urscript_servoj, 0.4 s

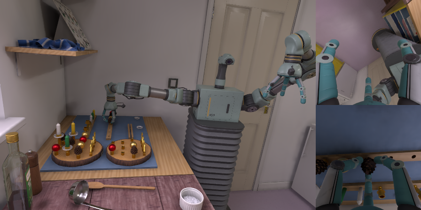R joints 111 61 84 86 51 94 28, -29 -729 57, 0 0 -100, 92 -39 0, 32, tips 0 -23 146, 21 12 146, -21 12 146. L joints 142 29 -103 82 -100 139 -88, 421 165 418, 0 0 -100, 0 -100 0, 142, tips 0 82 147, 71 -41 147, -71 -41 147. Torso joints 344. Base. Camera 1285 -412 568, -96 1 -27, -1 100 8
servoj([1.9440, 1.0652, 1.4631, 1.5026, 0.8911, 1.6324, 0.4921]) # right
rq_move(198) # right
set_thumb([0.000, -0.023, 0.146]) # right
set_index([0.021, 0.012, 0.146]) # right
set_middle([-0.021, 0.012, 0.146]) # right
servoj([2.4748, 0.4996, -1.8035, 1.4293, -1.7449, 2.4300, -1.5391]) # left
rq_move(0) # left
set_thumb([0.000, 0.082, 0.147]) # left
set_index([0.071, -0.041, 0.147]) # left
set_middle([-0.071, -0.041, 0.147]) # left
set_torso([0.344])
set_base([0.000, 0.000, 0.0000])

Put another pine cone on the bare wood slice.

servoj([1.9907, 0.9763, 1.3549, 1.5465, 0.7969, 1.7361, 0.4742]) # right
rq_move(225) # right
set_thumb([0.000, -0.010, 0.140]) # right
set_index([0.002, 0.002, 0.137]) # right
set_middle([-0.005, 0.003, 0.138]) # right
servoj([2.4743, 0.5001, -1.8041, 1.4285, -1.7451, 2.4297, -1.5402]) # left
